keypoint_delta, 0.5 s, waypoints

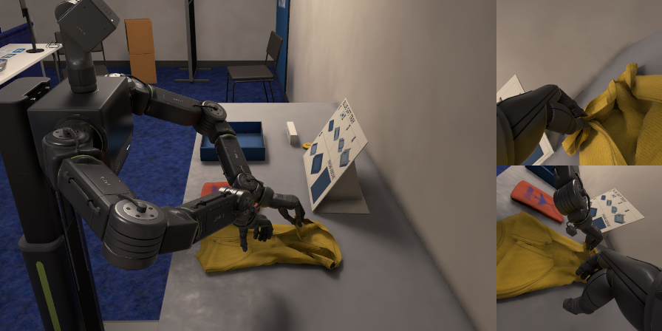R 12 697 906, 0 100 0, 55 -1 84, 44, tips 13 11 105, 17 67 105, 3 68 106, -10 68 103, -23 69 91. L 158 762 1082, 49 87 -6, -86 49 10, 0, tips 12 -33 105, 18 -42 105, 3 -39 105, -11 -38 103, -24 -40 92. Base. Camera 808, 0 46 89, 100 -1 0

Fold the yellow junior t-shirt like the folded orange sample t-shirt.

R500500500497500496502500504t500500500m500500500l500500500 L516475500495503502495503502t507460474i496523487m502510494r500499500l500499500 B500500500
